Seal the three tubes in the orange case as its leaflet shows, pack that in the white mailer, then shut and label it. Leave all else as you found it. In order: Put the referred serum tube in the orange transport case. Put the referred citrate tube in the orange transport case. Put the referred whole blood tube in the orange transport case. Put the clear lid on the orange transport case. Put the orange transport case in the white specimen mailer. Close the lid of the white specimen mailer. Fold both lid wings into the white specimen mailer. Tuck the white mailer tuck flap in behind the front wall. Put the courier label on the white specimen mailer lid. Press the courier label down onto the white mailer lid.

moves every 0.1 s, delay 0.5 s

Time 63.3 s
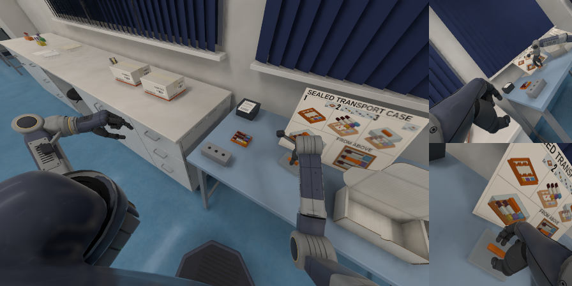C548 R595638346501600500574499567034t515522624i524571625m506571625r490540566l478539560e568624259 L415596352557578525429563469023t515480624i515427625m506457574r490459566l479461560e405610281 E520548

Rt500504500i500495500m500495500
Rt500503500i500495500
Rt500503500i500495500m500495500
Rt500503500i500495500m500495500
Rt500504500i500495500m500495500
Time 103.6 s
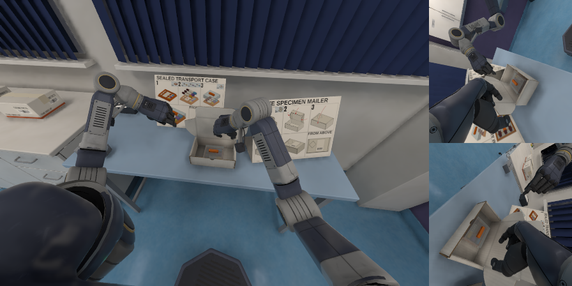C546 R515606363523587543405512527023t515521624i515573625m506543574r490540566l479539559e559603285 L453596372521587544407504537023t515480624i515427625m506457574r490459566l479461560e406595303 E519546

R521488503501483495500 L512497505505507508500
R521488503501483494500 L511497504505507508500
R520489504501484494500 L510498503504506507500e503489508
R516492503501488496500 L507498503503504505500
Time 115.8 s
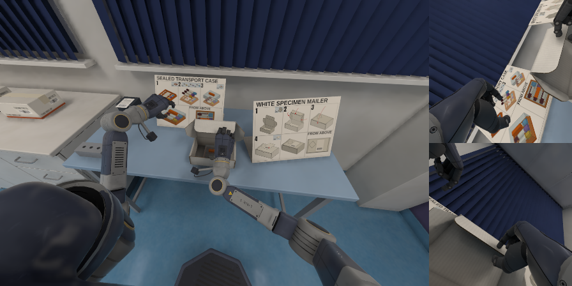C546 R509607369512526596503403526008t515527625i517555622m506544576r490540566l479539559e568618269 L450592389509571570435557450023t515480624i515426626m506457574r490459566l479461560e421621285 E519546

R500496488i499509502
Ri499507501
hold
hold
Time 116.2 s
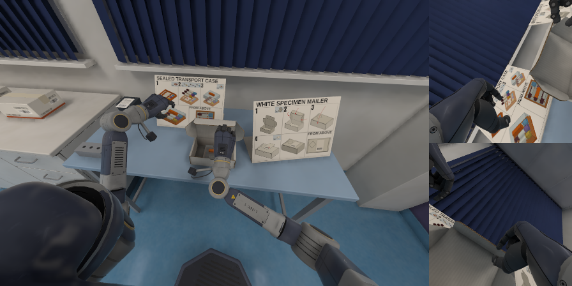C546 R509597361512527596503404527007t515527625i517555623m506543575r490540566l479539559e570620266 L450591389509571570435558450023t515480624i515426626m506457574r490459566l479461560e421621285 E519546

R508497499497498498500t500499500i500502500 L506499497t500501500i500499500
R516495500494496495500t500491500i500510500e517500492 L511499495t500507500i500493500
R525492500491495493500t500486500i500514500e524500488 L514498495t500507500
R531490501489494491500e527498486 L514498495
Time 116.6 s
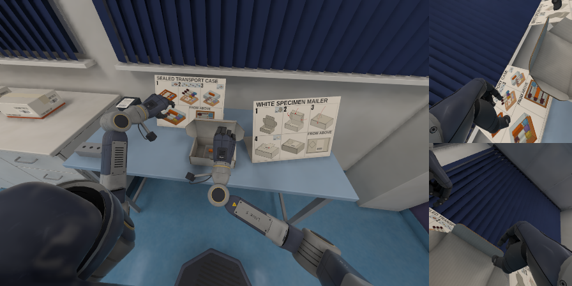C546 R508595356512527596503404527012t515527625i516565625m506543575r490540566l479539559e570622263 L450591389509571570435558450023t515480624i515426626m506457574r490459566l479461560e421621286 E519546

R532489501488493490500e529494489 L514499495
R531488501488492490500e533486497 L513499495
R528489504488492490500e537476506 L513499496
R524493509488493490500e539466514 L513499496
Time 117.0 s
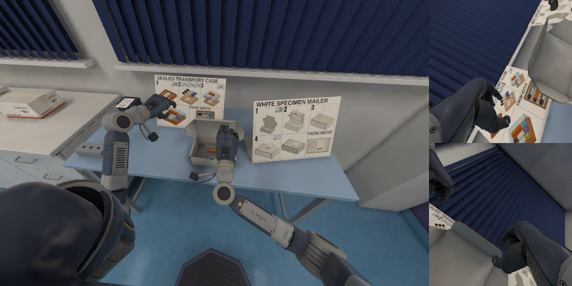C546 R511595356511531595499405531016t515525625i515569625m506543575r490540566l479539559e574622261 L452591388509571570435558450026t515481624i515425626m506457574r490459566l479461560e422621285 E519546

R519497516488493490500 L513499496
R514499522488493490500 L513499496501499500500
R509501528487493490500 L512499495
R505503531488494490500 L512499495
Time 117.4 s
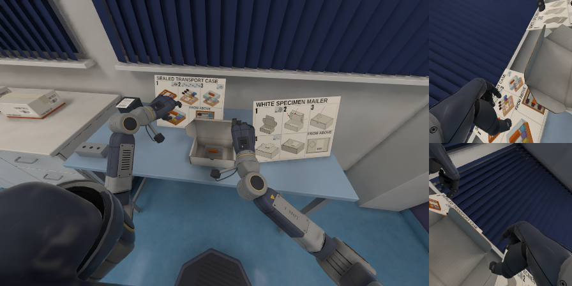C546 R524591357507546589482413546034t515513625i515580625m506543575r490540566l479539559e586619257 L458591387509571570435558450034t515487624i515420626m506457574r490459566l479461560e423622286 E519546

R502502525491495493500 L512500496
R501501516494496496500 L511499496
R501500507497498498500 L507499496
R501499502
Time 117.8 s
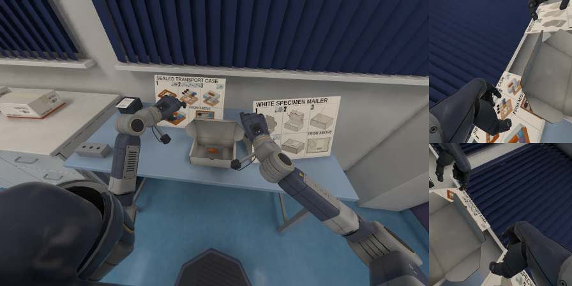C546 R533590364506560580463427557034t515513625i515580625m506543575r490540566l479539559e601602265 L463591386509571570435558450034t515487624i515420626m506457574r490459566l479461560e425623286 E519546

R501500500499500500500 L501499499
hold
hold
hold
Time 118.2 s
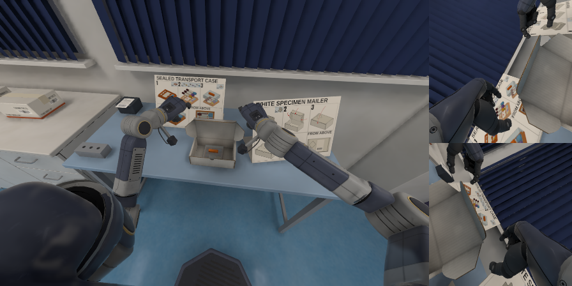C546 R534591375508570571451440564034t515513625i515580625m506543575r490540566l479539559e605584274 L468591384508570570436558450034t515487624i515420626m506457574r490459566l479461560e427624285 E519546

R500499498 L500499498
hold
hold
hold
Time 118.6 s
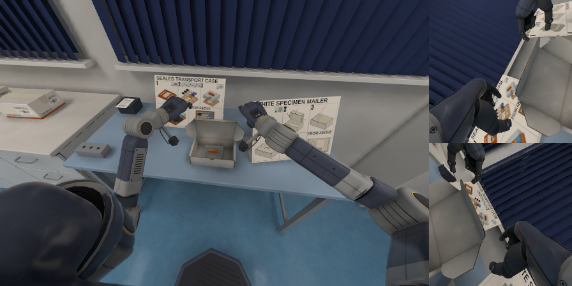C546 R535591376508571570450442564034t515513625i515580625m506543575r490540566l479539559e605582275 L469591384508570570436558450034t515487624i515420626m506457574r490459566l479461560e428624286 E519546

R498508500e498503501 L503508499500500499500
R495517501 L506517500
R490522501 L510523499
R487522501 L514522498499500500500
R484514501 L517514497
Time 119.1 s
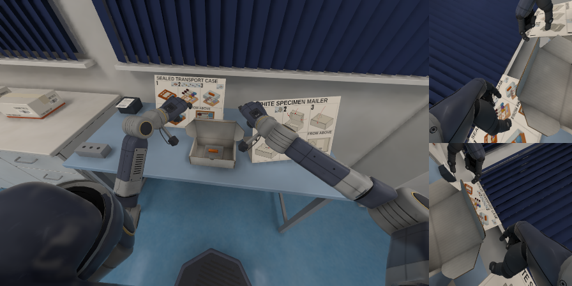C546 R535591376508571570450442564034t515513625i515580625m506543575r490540566l479539559e605582275 L469591384508570570436558450034t515487624i515420626m506457574r490459566l479461560e428624286 E519546

R481505500 L519505496500500500500
R481502499 L519502495
R484504496500500499500 L516503493t501500500
R490506491e495504501 L509506489
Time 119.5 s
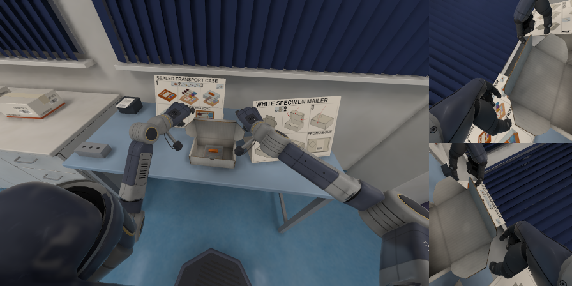C546 R531599377508571570450442564034t515513625i515580625m506543575r490540566l479539559e603586275 L472599384509571570436558450034t515487624i515420626m506457574r490459566l479461560e431627282 E519546

R493508486t502501500e498508496 L504508485t502499500
R497508483e501511492 L500507483
R497508482t504502500e502511491 L499507483t504498500
R498508483e501511491 L499507483
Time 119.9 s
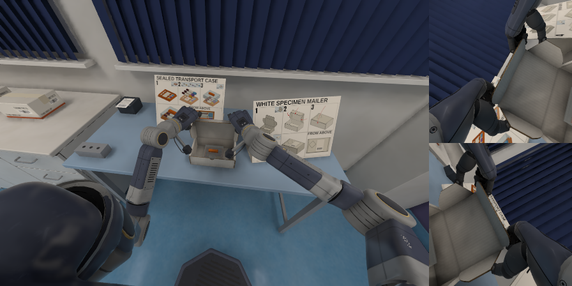C546 R524602377509571570450442565035t514512624i515580625m506543574r490540566l479539559e597591278 L479602383509571570436558449035t514488624i515420626m506457574r490459566l479461560e435629280 E519546

R498510484e501512491 L499508484t504498501
R498512484t504502500e500513490 L499510485t505498501
R498513486t504502500e500512490 L499512486t505498500
R499514488t504502500e499512490 L499513487
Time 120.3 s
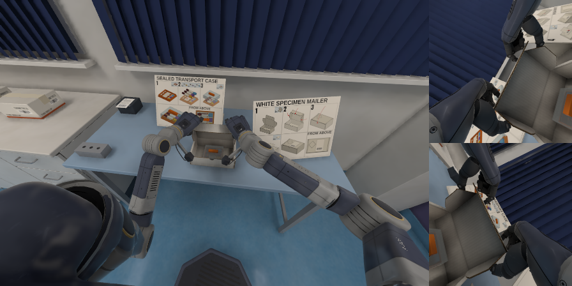C546 R522605372509571570450442564035t513512624i515580625m506544574r490540566l479539559e596594277 L481605377509571570436558449035t513488624i515420626m506457574r490459566l479461560e439631273 E519546

R499515489e499512490 L499515488m500500501
R499516490e498513489 L499516490
R499516490e498512490 L499516491
R499515491496501501500e500505495 L498515491496500500500
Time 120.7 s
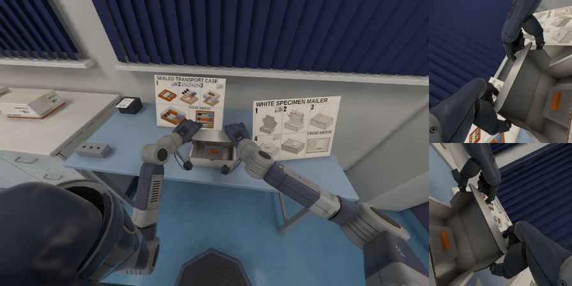C546 R521609365509571570449442564035t514512624i515580625m506543574r490540566l479539559e596599273 L480609371509571570436558449035t514488625i515420626m506457574r490459566l479461560e446634264 E519546

R500513492492501501500 L498513492492500501500
R502509493487500502500m500501502 L497509494487500502500t502498500
R503505494483500502500t500501500 L496504495483500502500t500498500m500499501
R503503495482500502500t498499500 L495502495482500502500t498500500
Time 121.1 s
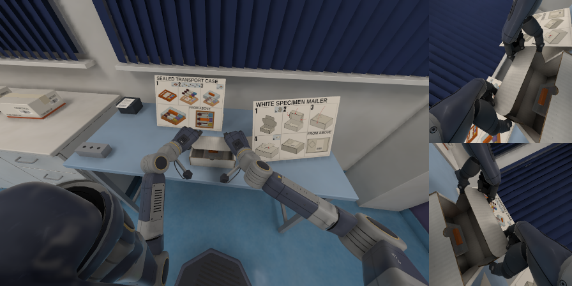C546 R520615361509570570450442564034t516513624i515580625m506543573r490540566l479539559e596604268 L480615366509571570436558450034t516487624i515420626m506457573r490459566l479461560e455634255 E519546

R502503494481500502500i500497500 L495503495482500502500t497501500
R502504494481500502500t498499500i500496501m500499499e504474516 L496504494481500502500i501502499
R502503495482500502500 L497503495482499502500
R502496499486500501500i500495500 L498496500486500502500m500501499e471486536
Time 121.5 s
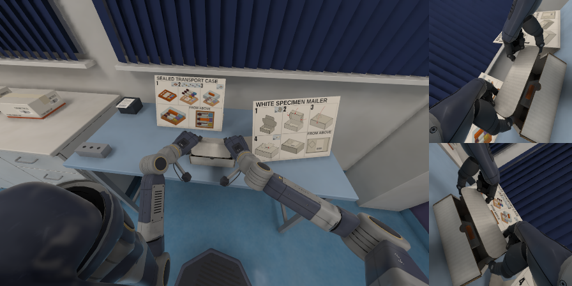C546 R520620357507580560451450572035t518514624i515583625m506544575r490540566l479539559e597603268 L479620362508580559435549442034t518486624i515418626m506457574r490459566l479461560e456634254 E519546

R502487505491500501500 L500487506491501501500e473483537
R502479513495500501500 L501479514496500501500e477480539
R502472518i501498500 L503472519499500500500i500499501
R502463516i501499500 L502463516
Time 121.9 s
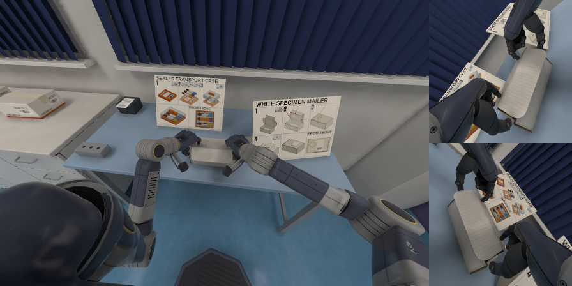C546 R521622354504593536453471583035t516513624i515583626m506544575r490540566l479539559e600592274 L477622359505594535434529431034t515487624i515419625m506456575r490459566l479461560e442633268 E519546

R502457510i500502500 L501457510
R501462503e500476507 L501462503
R499472499e498482506 L501473500
R492485498498503500500i500501500e492489508 L503486502499504501500
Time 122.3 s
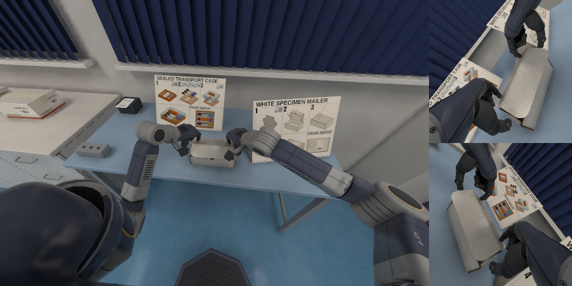C546 R522616358503597524453480586033t515513624i515578625m506543574r490540566l479539559e599584280 L477616363503597524433519428033t515487624i515420625m506457574r490459566l479461560e431626284 E519546

R483495498495506501500i500501500 L506497506498508501500
R472500499492508502500 L509503510498512502500
R465501498489510503500 L511505513498515502500
R463501497488511503500 L511505513498517502500
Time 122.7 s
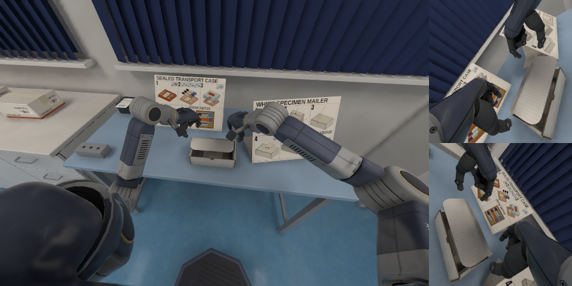C546 R522600362503597524453480586034t515513624i515580625m506543574r490540566l479539559e597574284 L477600367503597524433520428034t515487624i515419626m506457574r490459566l479461560e426615300 E519546

R465500497489511502500 L512504512497517503500
R473500497492509502500e467490512 L512504513497516503500
R483500497495506501500 L513504513497517502500
R492499498497503501500 L513504512498517502500
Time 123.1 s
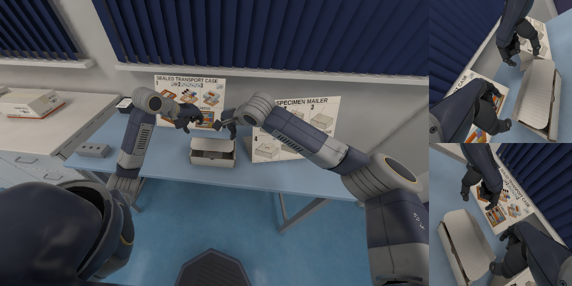C546 R513598361503599514462488592034t515513624i515581625m506543574r490540566l479539559e590570289 L480599371504598520423516438034t515487624i515419626m506457574r490459566l479461560e425610305 E519546

R497499498 L513504513498516503500
L513505513497516503500
L513504513497517503500
L512504513498517502500
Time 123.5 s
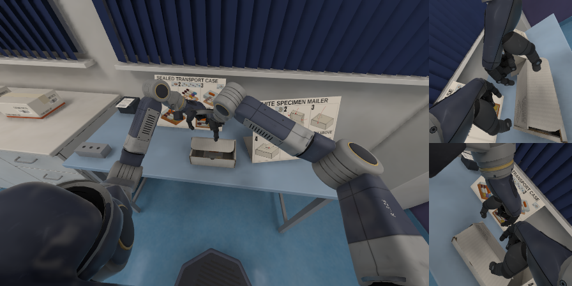C546 R500598360500600499476501597034t515513624i515581625m506543574r490540566l479539559e574566296 L486601377505599514409510459034t515487624i515419626m506457574r490459566l479461560e427604312 E519546

L512505513498516502500
L512511514497515503500
L511518513498514503500
L507520510499508501500
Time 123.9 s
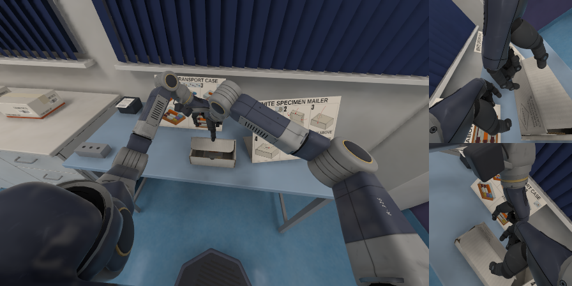C546 R498598360500600497477503597034t515513624i515581625m506543574r490540566l479539559e571565297 L491604383504600508402505483034t515487624i515419626m506457574r490459566l479461560e432596320 E519546

L503517505
L500511501501500500500
R499499498 L500505499
hold
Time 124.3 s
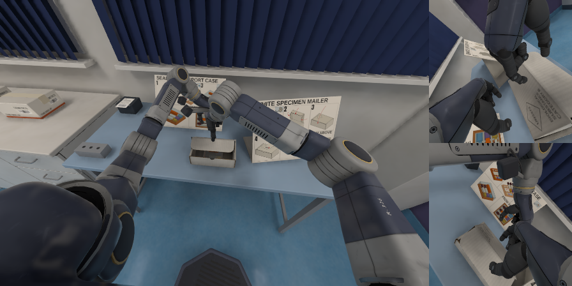C546 R498598360500600497477503597034t515513624i515581625m506543574r490540566l479539559e571565297 L496608389501600503400501507034t515487624i515419626m506457574r490459566l479461560e440586327 E519546

hold
L501499499
hold
hold
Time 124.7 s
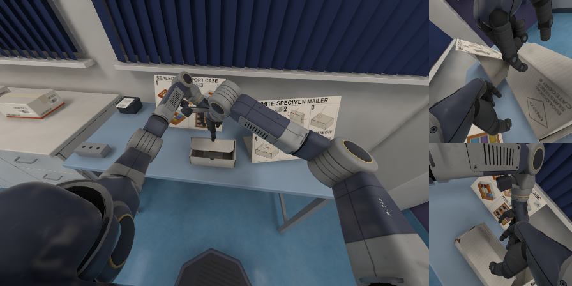C546 R498598359500600497477503597034t515513624i515581625m506543574r490540566l479539559e571565297 L497615392501600503401501512034t515487624i515419626m506457574r490459566l479461560e444585329 E519546

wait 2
R501507498502500500500t500504500i500496500 L500508497
R502515498504500499500t500505500i500495500 L500517495e497507497
R502519498504499499500t500505500i500495500 L500526493500499501500
R502517497505499500500t500504500i500496500 L499531492
R502516495510500499500t500506499i501493499m500500499r500500499 L499529492
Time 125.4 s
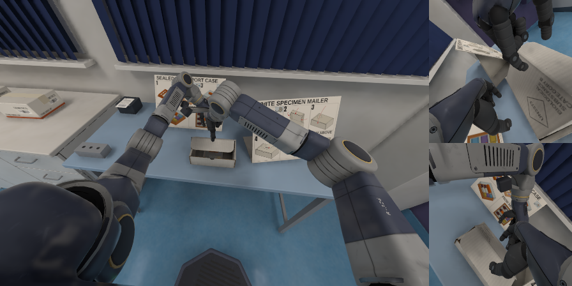C546 R498598360500600497477503597034t515513624i515581625m506543574r490540566l479539559e571565297 L497615392501600503401501512034t515487624i515419626m506457574r490459566l479461560e444585329 E519546

R501514493516500498500t500502500i500498500m500501500r500499500 L500522494
R500512492518500498500t500506499i500493499m500500499r500500499e511510495 L500515495
R500511493518500498500t500499501i500502501m500500501r500500501 L500509497
R500510496518500498500i500502500 L500504498
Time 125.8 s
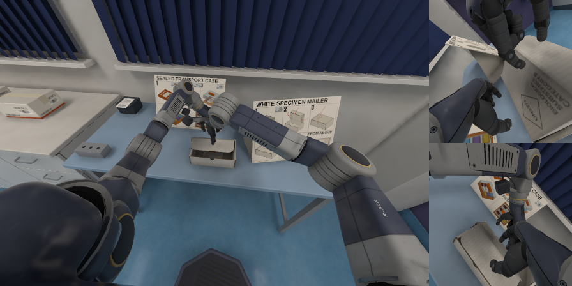C546 R498605360501600502476498597027t515518624i515576625m506543574r490540566l479539559e572568296 L497624390500600503401500511034t515487624i515419626m506457574r490459566l479461560e443589327 E519546

R500510498518500498500t500498500i500504500
R501509500519500498500t500499500i500501500
R502509501519500498500 Li500501500
R502509503518500498500e500514495
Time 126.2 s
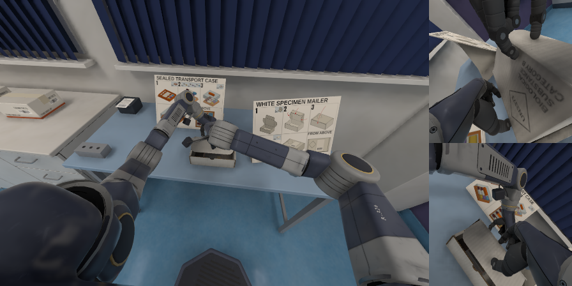C546 R498610358503597525476477594021t515522624i515571625m506543574r490540566l479539559e577573294 L496633389500600503401500511034t515487624i515419626m506457574r490459566l479461560e442595324 E519546

R502510505518500498500e498513496
R502513505514500499500t499501500e497515495
R502515503509500499500e497513496 Lt501501500i500501499
R502514501e497508497
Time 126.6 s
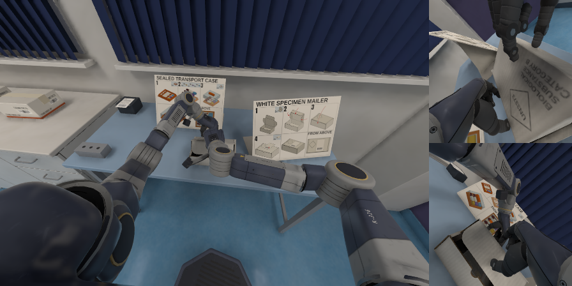C546 R498614359506586550475453584025t515519624i515574625m506543575r490540566l479539559e579580292 L496633389500600503401500511034t515487624i515419626m506457574r490459566l479461560e442595324 E519546

R502514499499501500500t500502500e498506498
R502513497493501501500e500502499
R502511495487501501500i500498500 L501500498
R502507495484501501500t500505499i500495499m500501501r500500499 Li501499501
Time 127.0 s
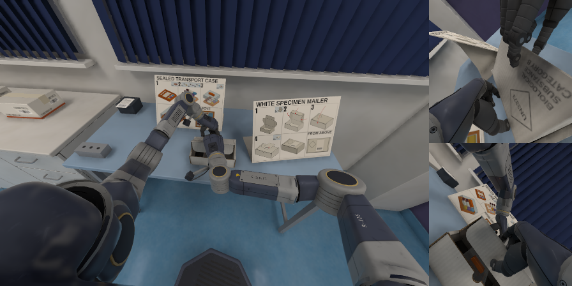C546 R498618361507573568473436572025t515518625i515574625m506543575r490540566l479539559e578586290 L496633389500600503401500511034t515487624i515419626m506457574r490459566l479461560e442595324 E519546

R501506493482500502500t500509499i501490499m500500498r500500498l500500499
R501506491483500502500m500500497r500500497l500500497 Li501499501
R500506490486500501500i501491499m500500497r500500497e501493503
R500508492491500500500t500505499i501492499m500500497r500500497
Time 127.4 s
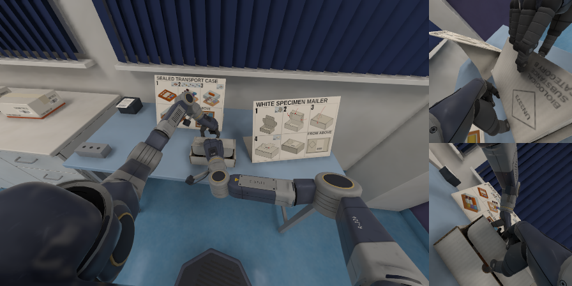C546 R498623359507576565474439575028t515517625i515577626m506543574r490540566l479539559e578589289 L496634389500600503401500511034t514487624i514420625m506457574r490459566l479461560e442595324 E519546

R500509495496500500500t500495500i500503500m500500502r500500502l500500502
R501510497m500500502r500500502l500499502
R501509498i500505501l500500502
Ri500504501m500500502r500500502l500500502
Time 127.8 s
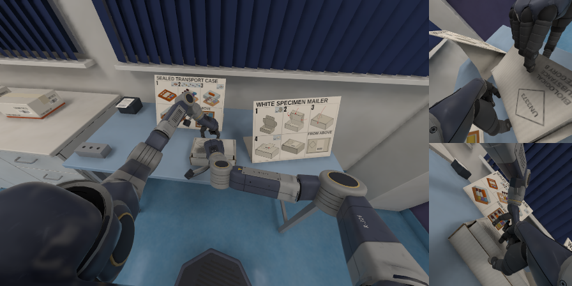C546 R498627355505590544475458587018t515524624i515572625m506543572r490540564l479539557e579587289 L497634388500600503401500511035t515488624i515419626m506457574r490459566l479461560e442595324 E519546

hold
R500499499
R500491498501500500500
R500480498i500499500 L500499499
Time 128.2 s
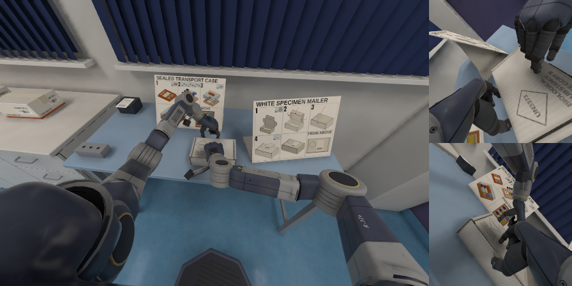C546 R498630353505592539475463590022t515522624i515573625m506543573r490540565l479539558e579587290 L496634388500600503401500511035t515488624i515419626m506457574r490459566l479461560e442595324 E519546

R501472497502500500500 L501491502
R500469495502500500500i500498499e503486504 L501479506
R500475496502500500500e502487504 L502469505
R500486497i500499500 L501462502
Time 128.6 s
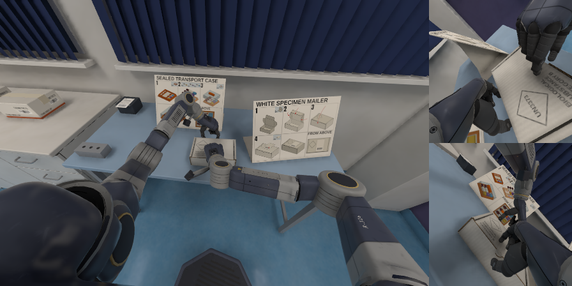C546 R498631353505592539475463590024t515520624i515576626m506543574r490540566l478539560e578587289 L496634388500600503401500511035t515488624i515419626m506457574r490459566l479461560e442595324 E519546

R500494498 L501471500
L501487499
R501499499
hold
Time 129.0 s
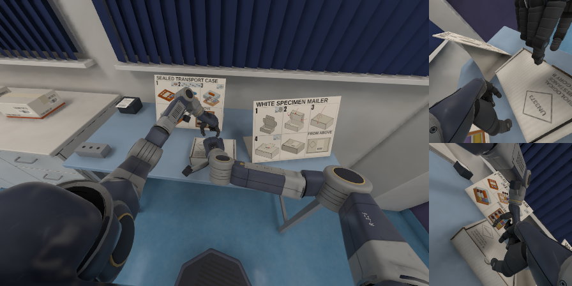C546 R497619352504591542475461589024t515520624i515574625m506543574r490540566l478539560e579584291 L497628391500600503401500511035t515488624i515419626m506457574r490459566l479461560e443593325 E519546

hold
R509497497499498499500i500498500 L493497502502496498500t500498500i500501500
R519494495497495498500t500504501i500494500 L485494507504492495500t500490500i500510500
R527492494495492497500 L478491511506489492500t500488500i500512500
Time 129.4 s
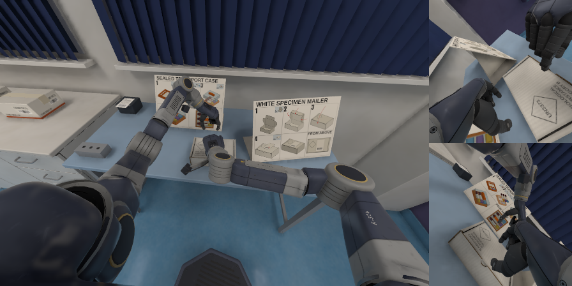C546 R497617352505591542475460588024t515520624i515574626m506543574r490540566l478539560e579582291 L497619391500600503401500511035t515488624i515419626m506457574r490459566l479461560e443587328 E519546

R531492493494491496500t500504500i500494499e535483487 L474490513508487491500t500489500i500511500
R534491492494490496500t500505500i500494500e536479484 L472490515508486491500t500493499i501508498r500500499l500500499
R536490492494489496500t500505500i500495500e538480479 L472490515508486491500t499500500i500503500
R538490491494489497500t500505500i500496500e537481475 L471490515508486490500t500498499i500506499
R539490490494489497500t499505500i500494500e535478473 L470492514508486490500t501488497i501514496m500500498r500500498l500500498
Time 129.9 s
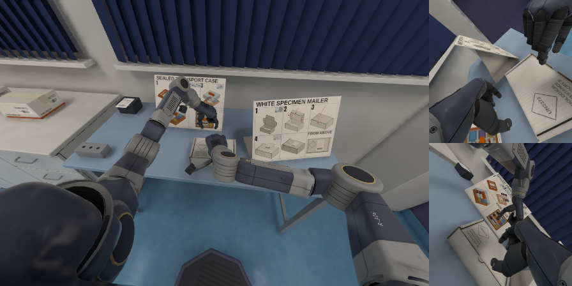C546 R501616351505591540471463588022t515521624i515572626m506543574r490540566l478539560e584580290 L494618393504600506400503505031t515485624i515421626m506457574r490459566l479461560e441589326 E519546

R539491489495489499500t499505500e533482469 L469494514508486490500t500498500i500502500m500499500r500501500l501500500
R539493488495490500500t500505500i501495500e531486466 L468497513507486490500t499502501i499494501r500500501l500500501
R539494488496490501500t500505500i500496500e527489465 L467499513507485490500t499506502m500500502
R539495487497490502500t500503499i500497499e524493463 L465502512507485490500l500500501
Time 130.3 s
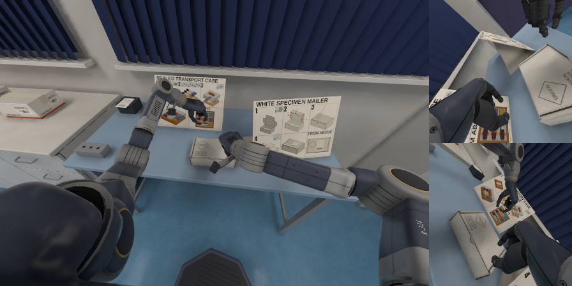C546 R516612348505594533456473586012t515527625i515565626m506543574r490540566l478539560e600573282 L482613401515597519403518486014t515474624i516434625m506457574r490459566l479461559e432595321 E519546

R539496486497490503500t501510497i502489497m500500498r500501498l501500498e522499461 L463504512507486490500
R539496486498490504500t500503499i500496499m499500500r500500499l501500500 L462506512507486490500
R539497486498491504500t501507498i501493498m500500498r500500498l500500498 L461508511507486489500
R539498485499490505500m500500497r500500497l500500497 L461508511507486489500
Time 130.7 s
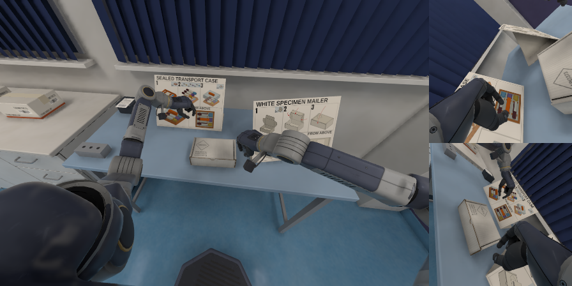C546 R532609343502597526442480579004t515533625i516559626m506543574r490540566l478539560e614565269 L468611408524591534412535469009t515471624i516438625m506456573r490460565l479461559e427601315 E519546

R539500485500489507500t499498501i499504501m500500501r500500501l500500501 L461508512507486490500
R538501484501489508500i499505501l500500502e501530471 L463508511506485490500e500507494
R538502484502490508500l500500502e498526477 L466510505506485489500
R538503484502490508500e496524481 L470512498505485489500
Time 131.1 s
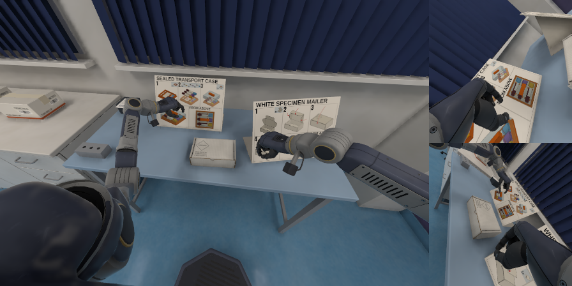C546 R549607338495597522432480570000t515539623i517552624m506543573r490540565l479539559e624565252 L452613415528583549427551455014t515474624i515433625m506457575r490459566l479461560e426608309 E519546

R535503484502490508500e495520487 L476515491504485489500
R532503486502491507500e496514493 L480516486504486489500
R526502489502493506500 L485514486503488491500
R518501492501495504500 L489510489502491493500
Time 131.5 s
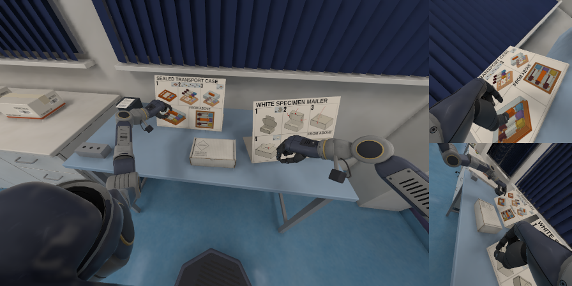C546 R566607331482596521425473560000t515538624i516554625m506543574r490540565l479539559e626577237 L435616421529573562448567447014t515474624i515433625m506457575r490459566l479461560e426611306 E519546

R509501496500497502500 L494506493501495496500
hold
R500500499
hold
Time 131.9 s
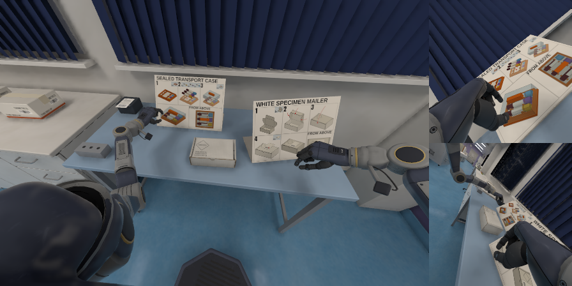C546 R581608325467592521421461547000t515537624i516556625m506543574r490540566l479539559e624586230 L424622419526563573473577443014t515474624i515433625m506457575r490459566l479461560e430619298 E519546

hold
hold
R499500499
hold
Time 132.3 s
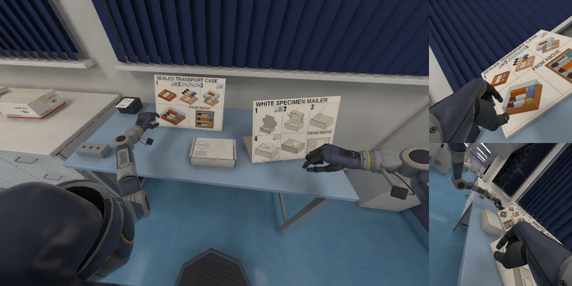C546 R585608323462590521421457543000t515537624i516556625m506543574r490540566l479539559e623588230 L420625416523561576483580442014t515474624i515433625m506457575r490459566l479461560e433622294 E519546

L500499499
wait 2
B501503501
B505511504
B510523508
L497503502500500500500 B514535512
